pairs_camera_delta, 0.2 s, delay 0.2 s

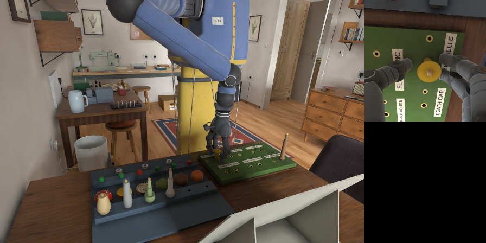R 157 144 975, -5 92 40, -37 -38 84, 45, tips 0 -35 177, 15 34 178, -15 33 178. Base. Camera 1293, 3 -93 -36

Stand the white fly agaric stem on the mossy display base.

position x=+1 y=-16 z=-6 grip=-1 thumb thumb_x=+0 thumb_y=+0 thumb_z=+0 index index_x=+0 index_y=+0 index_z=+0 middle middle_x=+0 middle_y=+0 middle_z=-1 | base forward=+0 left=+0 turn_left=+0.0
